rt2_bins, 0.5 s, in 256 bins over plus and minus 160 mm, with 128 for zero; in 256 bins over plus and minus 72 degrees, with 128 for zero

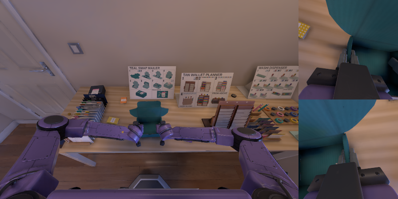R 490 -91 23, 62 1 -78, 5 -100 2, 14. L 481 88 40, 65 3 -76, 5 -100 1, 14. Base. Head 0 48. Camera 126 0 714, 67 0 -74, 0 -100 0

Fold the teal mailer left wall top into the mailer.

0 128 128 128 128 128 128 228 128 128 114 129 128 128 228 128 128 128 128 128
